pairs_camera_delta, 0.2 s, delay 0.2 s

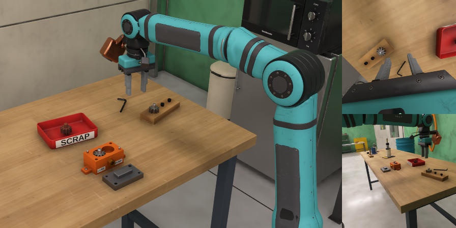R -115 -80 1640, -6 88 48, -84 22 -50, 45. Camera 850, 6 -87 -48

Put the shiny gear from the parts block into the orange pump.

position x=+59 y=+11 z=+42 rotation rx=+0.3 ry=+0.1 rz=-0.3
